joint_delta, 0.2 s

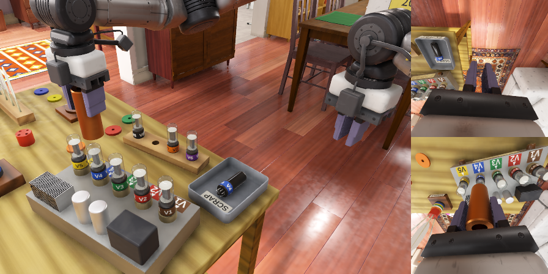R joints 60 41 -42 64 58 -102 -1, 630 -435 244, 0 0 -100, -19 98 0, 41. L joints 67 12 -85 117 69 -99 93, 342 -42 222, 0 0 -100, 16 99 0, 14. Torso joints 439. Base. Camera 850 70 519, -61 -55 -57, -68 73 2

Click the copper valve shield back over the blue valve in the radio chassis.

R503486495477491514493492 B500500500
